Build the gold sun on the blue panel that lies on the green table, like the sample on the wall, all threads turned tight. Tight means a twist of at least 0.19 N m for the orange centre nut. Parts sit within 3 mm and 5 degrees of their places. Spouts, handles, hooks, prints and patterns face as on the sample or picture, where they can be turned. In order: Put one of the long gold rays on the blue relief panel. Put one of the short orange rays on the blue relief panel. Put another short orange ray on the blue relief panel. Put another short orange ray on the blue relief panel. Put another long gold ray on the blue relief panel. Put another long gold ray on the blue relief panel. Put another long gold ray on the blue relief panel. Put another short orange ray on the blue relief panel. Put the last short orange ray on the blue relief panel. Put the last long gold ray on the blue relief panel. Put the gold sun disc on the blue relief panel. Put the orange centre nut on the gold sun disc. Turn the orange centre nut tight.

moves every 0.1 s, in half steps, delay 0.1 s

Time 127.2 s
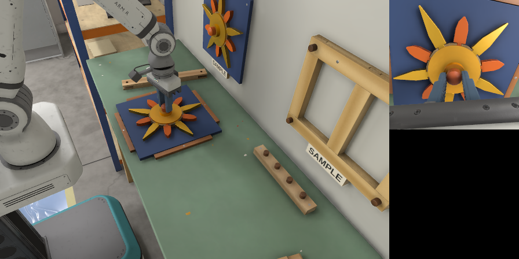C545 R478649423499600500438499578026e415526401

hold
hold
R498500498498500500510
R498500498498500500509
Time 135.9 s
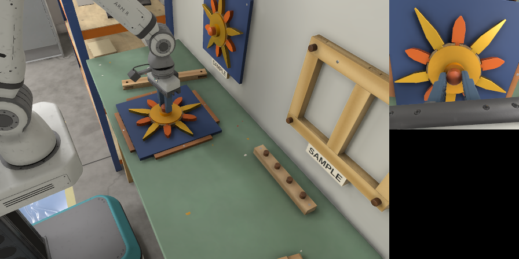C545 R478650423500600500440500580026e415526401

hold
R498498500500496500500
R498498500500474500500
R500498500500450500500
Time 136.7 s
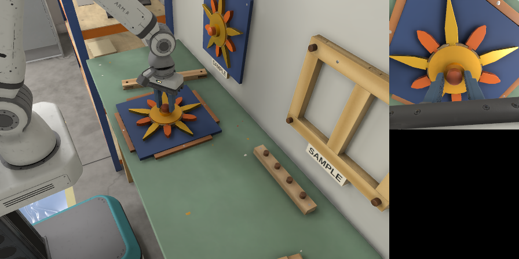C545 R478650423500600499407500537035e415526401

R498500498500390500500
R498500500500388500500
R498500500502388500500
R498498498502390500500
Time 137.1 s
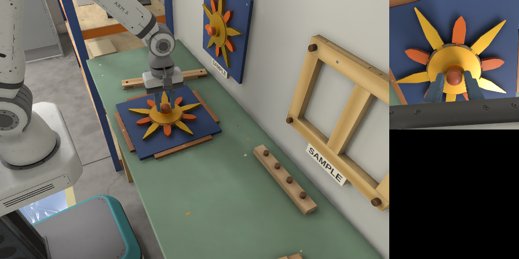C545 R478650423500600499409500458035e415526401

R498498498500390500500
R498500500500388500500
R500500500500388500500
R498500500500390500500
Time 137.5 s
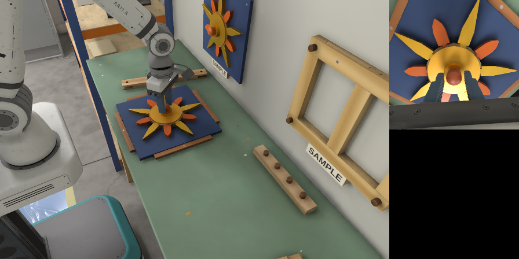C545 R478650423500600500469500405035e415526401

R498500500500390500500
R498500500500390500500
R498498498500390500500
R498498498500388502500
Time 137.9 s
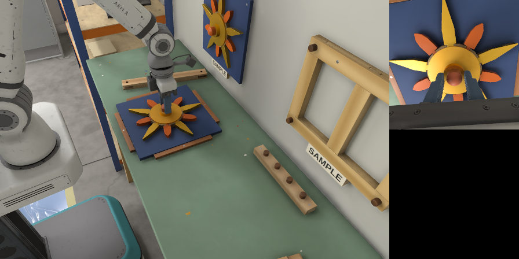C545 R478650423500600500547500412035e415526401

R498500498500388502500
R500500500502390500500
R498500500502390500500
R498498500500388500500
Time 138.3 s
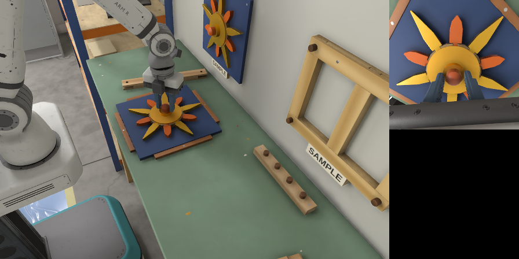C545 R478650423500600500597500474035e415526401

R498500500500388500500
R498500498500390500500
R498500498502390500500
R498498500502388500500
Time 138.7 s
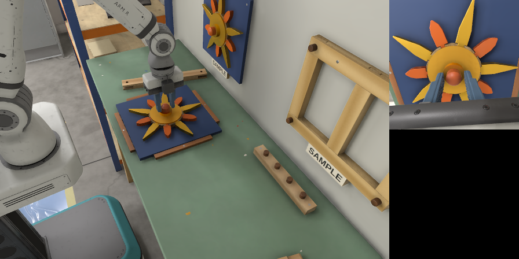C545 R478650423500600500585500553035e415526401

R498498500500388500500
R498500500500392500500
R500500498502410500500
R500500498502432500500
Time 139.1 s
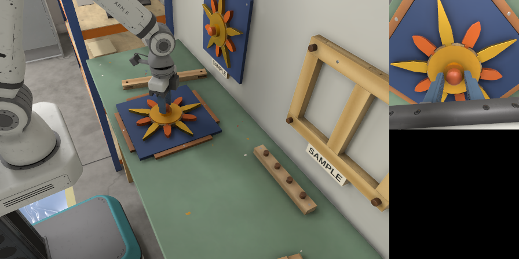C545 R478650423500600500520501598035e415526401

R498498500500462498500
hold
hold
R498500498
